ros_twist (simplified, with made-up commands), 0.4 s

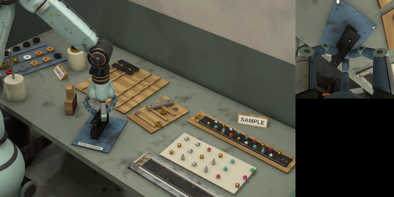R 229 -282 81, -1 1 -100, 34 -94 -1, 25, tips 0 -25 133, 14 11 130, -15 11 131. Base. Camera -756 -1236 1133, 65 49 -58, 62 -78 2

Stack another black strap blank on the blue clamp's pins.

twist: {linear: {x: 0.000, y: -0.002, z: -0.059}, angular: {x: 0.00, y: 0.00, z: 0.00}}
gripper: {position: 0.030}
thumb: {thumb_x: 0.000, thumb_y: -0.016, thumb_z: 0.004}
index: {index_x: 0.020, index_y: 0.010, index_z: 0.005}
middle: {middle_x: -0.018, middle_y: 0.009, middle_z: 0.005}
cmd_vel: {linear: {x: 0.000, y: 0.000}, angular: {z: 0.000}}
